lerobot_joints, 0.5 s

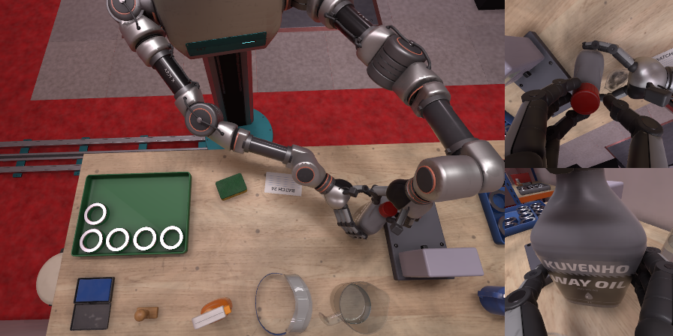R joints 61 -20 -80 45 13 -20 137, 729 323 101, 62 71 -34, 75 -66 0, 115, tips 0 -67 145, 23 66 146, 0 66 146, -23 65 147. L joints 93 25 -65 32 -111 106 -132, 735 331 220, 0 0 -100, -72 -69 0, 43, tips 0 29 144, 23 -20 146, 0 -32 146, -23 -3 143. Torso joints 725. Base. Camera 836 -20 925, -35 4 -93, 17 99 -2
{"right_j1.pos": 61.4, "right_j2.pos": -19.7, "right_j3.pos": -79.7, "right_j4.pos": 44.7, "right_j5.pos": 13.2, "right_j6.pos": -20.3, "right_j7.pos": 137.4, "right_grip.pos": 91, "right_thumb_x.pos": 0.0, "right_thumb_y.pos": -66.7, "right_thumb_z.pos": 145.1, "right_index_x.pos": 23.0, "right_index_y.pos": 66.3, "right_index_z.pos": 146.0, "right_middle_x.pos": 0.0, "right_middle_y.pos": 65.7, "right_middle_z.pos": 146.2, "right_ring_x.pos": -23.0, "right_ring_y.pos": 64.8, "right_ring_z.pos": 146.6, "left_j1.pos": 92.8, "left_j2.pos": 25.0, "left_j3.pos": -64.6, "left_j4.pos": 32.1, "left_j5.pos": -111.4, "left_j6.pos": 105.9, "left_j7.pos": -131.8, "left_grip.pos": 34, "left_thumb_x.pos": 0.0, "left_thumb_y.pos": 29.4, "left_thumb_z.pos": 144.1, "left_index_x.pos": 23.0, "left_index_y.pos": -19.8, "left_index_z.pos": 146.4, "left_middle_x.pos": 0.0, "left_middle_y.pos": -31.7, "left_middle_z.pos": 146.4, "left_ring_x.pos": -23.0, "left_ring_y.pos": -3.4, "left_ring_z.pos": 142.6, "t1.pos": 725.4, "forward.pos": 0.0, "left.pos": 0.0, "turn_left.pos": 0.0}

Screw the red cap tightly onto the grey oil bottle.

{"right_j1.pos": 61.3, "right_j2.pos": -18.1, "right_j3.pos": -79.5, "right_j4.pos": 48.2, "right_j5.pos": 12.8, "right_j6.pos": -22.0, "right_j7.pos": 137.6, "right_grip.pos": 100, "right_thumb_x.pos": 0.0, "right_thumb_y.pos": -75.7, "right_thumb_z.pos": 145.1, "right_index_x.pos": 23.0, "right_index_y.pos": 74.2, "right_index_z.pos": 146.4, "right_middle_x.pos": 0.0, "right_middle_y.pos": 74.4, "right_middle_z.pos": 146.2, "right_ring_x.pos": -23.0, "right_ring_y.pos": 73.3, "right_ring_z.pos": 146.6, "left_j1.pos": 94.2, "left_j2.pos": 25.9, "left_j3.pos": -64.4, "left_j4.pos": 33.9, "left_j5.pos": -111.1, "left_j6.pos": 107.2, "left_j7.pos": -126.8, "left_grip.pos": 64, "left_thumb_x.pos": 0.0, "left_thumb_y.pos": 44.8, "left_thumb_z.pos": 145.0, "left_index_x.pos": 23.0, "left_index_y.pos": -48.5, "left_index_z.pos": 146.0, "left_middle_x.pos": 0.0, "left_middle_y.pos": -51.1, "left_middle_z.pos": 146.6, "left_ring_x.pos": -23.0, "left_ring_y.pos": -52.4, "left_ring_z.pos": 145.0, "t1.pos": 725.4, "forward.pos": 0.0, "left.pos": -0.2, "turn_left.pos": 0.0}
